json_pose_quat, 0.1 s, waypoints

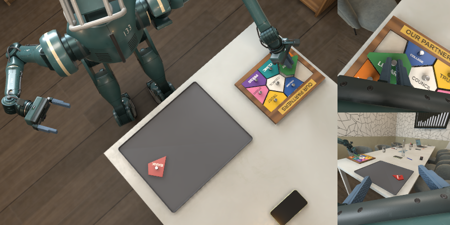R 263 -321 1025, 68 73 -7, 71 -64 28, 110. L 444 658 812, 51 37 -78, 58 -81 -1, 12. Base. Camera 829 -30 2271, -29 7 -95, 46 88 -8
{"right": {"position": [0.263, -0.321, 1.025], "rotation": [0.180, -0.623, -0.383, -0.658], "gripper": 0.110}, "left": {"position": [0.444, 0.658, 0.812], "rotation": [0.106, -0.898, -0.288, -0.316], "gripper": 0.012}, "base": [0.000, 0.000, 0.000]}

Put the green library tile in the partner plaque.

{"left": {"position": [0.444, 0.660, 0.800], "rotation": [0.105, -0.899, -0.283, -0.316], "gripper": 0.007}}
